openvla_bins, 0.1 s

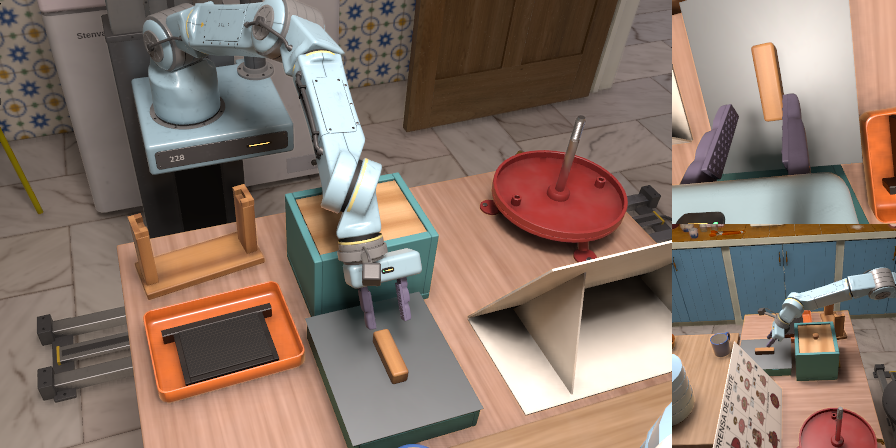R 54 135 982, 17 98 13, -95 20 -26, 42. Base. Camera 878, 2 -74 -67

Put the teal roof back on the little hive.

128 128 128 129 128 128 149 128 128 128
